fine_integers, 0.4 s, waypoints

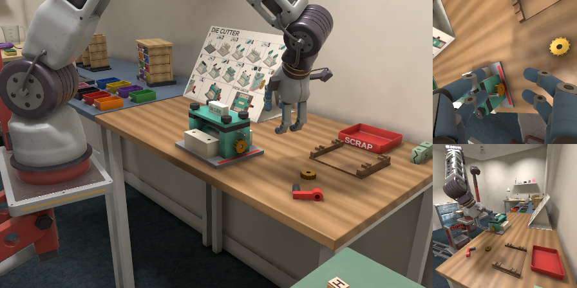R 785 -199 963, 19 49 -85, -16 -84 -52, 53, tips 19 -34 146, 18 34 146, -18 34 147, -18 -34 147. Base. Camera 182 -938 1279, 46 80 -38, 87 -50 0
78509,-19909,96275,-25825,2819,-1839,5263,1860,-3420,14648,1842,3443,14643,-1842,3388,14678,-1842,-3439,14713,0,0,0

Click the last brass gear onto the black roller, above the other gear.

80258,-22298,94102,-25462,-3716,-5048,5226,1860,-3450,14643,1842,3508,14638,-1842,3464,14642,-1842,-3481,14693,-62,-10,1
